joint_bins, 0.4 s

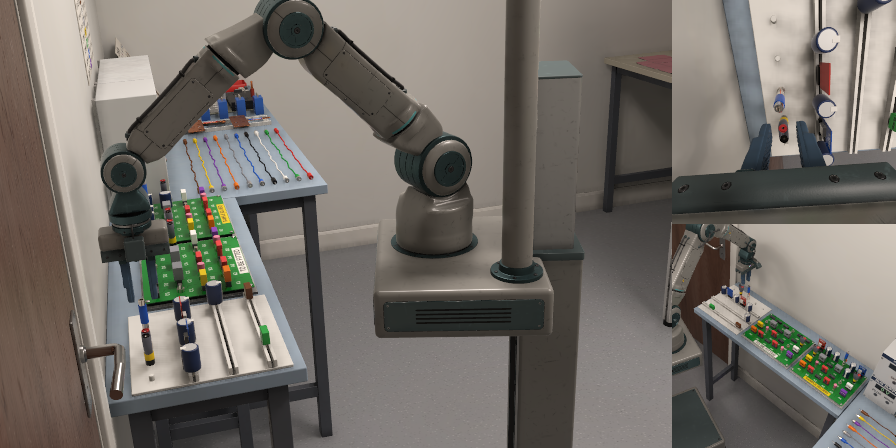R joints -30 38 -8 93 6 49 91, 565 225 127, 1 0 -100, -95 -32 -1, 27. Torso joints 575. Base. Camera 104 1454 725, 9 -93 -36, -100 -7 -6

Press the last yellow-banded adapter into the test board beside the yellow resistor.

120 140 129 125 129 118 137 63 128 128 128 128
